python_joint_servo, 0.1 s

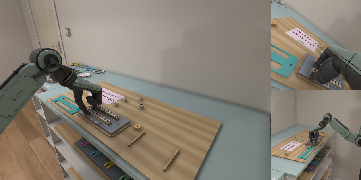R joints -60 -1 127 -5 -90 8, 308 391 904, -2 0 -100, 64 77 -1, 5, tips 20 38 149, 21 72 150, 8 53 84, -13 50 74. Torso joints 656. Base. Camera 558 -117 1220, -9 91 -40, 100 10 -1
arm.servo_j([-1.041, -0.011, 2.218, -0.092, -1.579, 0.141])
arm.gripper.move(0.005)
arm.move_thumb(0.020, 0.038, 0.149)
arm.move_index(0.021, 0.072, 0.150)
arm.move_middle(0.008, 0.053, 0.084)
arm.move_ring(-0.013, 0.050, 0.074)
torso.move(0.656)
base.move(0.000, 0.000, 0.000)

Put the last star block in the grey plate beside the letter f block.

arm.servo_j([-1.040, -0.011, 2.216, -0.092, -1.579, 0.141])
arm.gripper.move(0.006)
arm.move_thumb(0.020, 0.037, 0.149)
arm.move_index(0.021, 0.073, 0.150)
